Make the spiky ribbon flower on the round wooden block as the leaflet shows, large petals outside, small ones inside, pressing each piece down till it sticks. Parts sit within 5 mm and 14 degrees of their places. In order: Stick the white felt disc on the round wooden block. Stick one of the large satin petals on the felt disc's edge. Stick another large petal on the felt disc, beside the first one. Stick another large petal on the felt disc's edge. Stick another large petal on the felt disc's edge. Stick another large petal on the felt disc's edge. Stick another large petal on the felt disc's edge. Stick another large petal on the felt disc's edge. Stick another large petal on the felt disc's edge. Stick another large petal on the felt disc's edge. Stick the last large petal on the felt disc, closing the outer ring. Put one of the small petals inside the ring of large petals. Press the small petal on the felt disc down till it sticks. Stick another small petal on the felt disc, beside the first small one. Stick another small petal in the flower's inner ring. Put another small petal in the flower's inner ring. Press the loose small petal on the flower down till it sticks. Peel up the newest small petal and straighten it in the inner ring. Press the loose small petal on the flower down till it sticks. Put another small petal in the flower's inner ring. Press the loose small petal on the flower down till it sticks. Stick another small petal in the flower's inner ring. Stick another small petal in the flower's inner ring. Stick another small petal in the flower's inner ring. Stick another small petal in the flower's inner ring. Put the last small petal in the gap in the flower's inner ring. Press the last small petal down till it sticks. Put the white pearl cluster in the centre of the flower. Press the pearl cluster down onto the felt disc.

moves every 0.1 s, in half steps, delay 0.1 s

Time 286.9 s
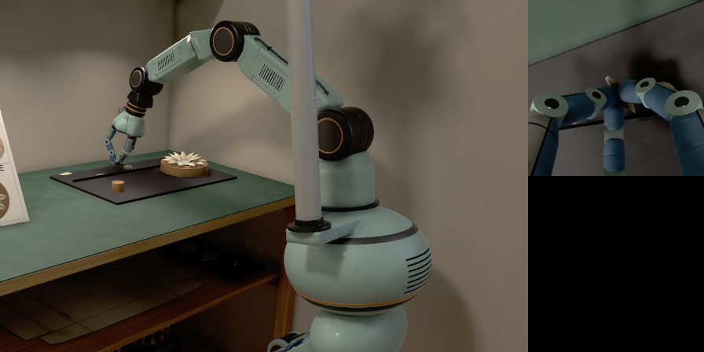C514 R405618713468595502594531512005t500493645i511504646m489504646e489521665

R535476508527420502500
R539478509528416501500
R539480509530416502500
R539482509530416502500
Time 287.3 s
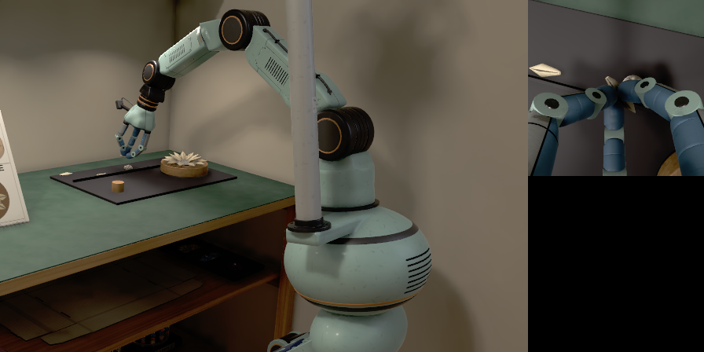C514 R413613714466594501569524569005t500493645i511504646m489504646e494514665

R541484511531416501500
R539486509531414501500
R538486511532416502500
R537486509532416502500
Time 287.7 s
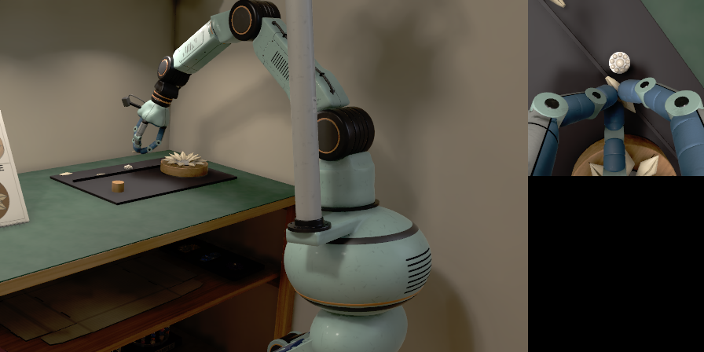C514 R420610716464593500521508598005t500493645i511504646m489504646e499509665

R539488509532416502500
R538490508532416502500
R537492509535416502500
R537492509535416502500
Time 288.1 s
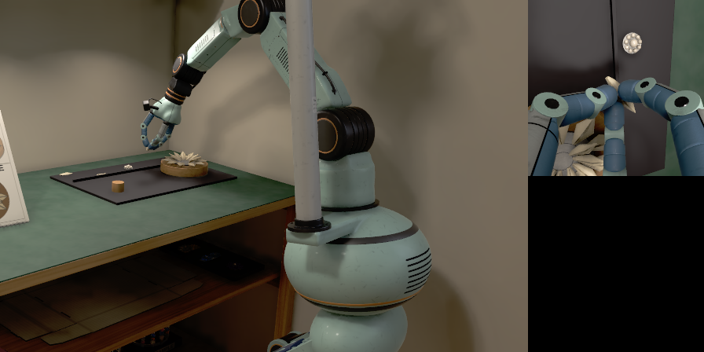C514 R429607719461592499452480586005t500493645i511504646m489504646e505504665

R537494509535418502500
R537494509535418502500
R535496508537416504500
R534498507537418504500
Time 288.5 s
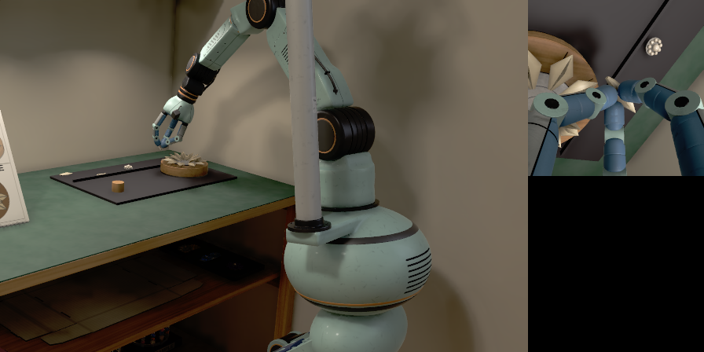C514 R436606720459591499417463542005t500493645i511504646m489504646e508501665

R532500508538418502500
R531504509538418502500
R530508508537420504500
R524510505537422504500
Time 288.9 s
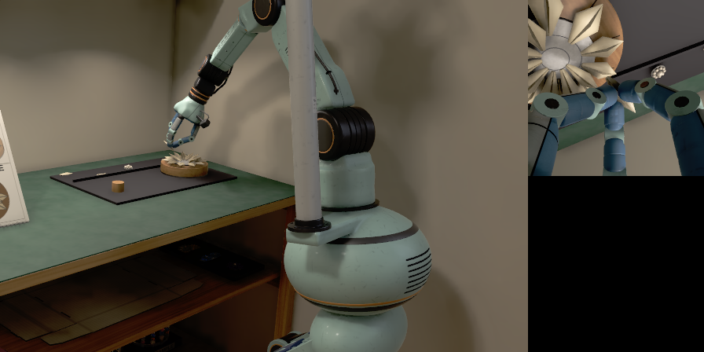C514 R444606722456590498415458468005t500493645i511504646m489504646e513499666

R520514503534430504500
R511514503528446504500
R504514502520462503500
R503508500510480502500
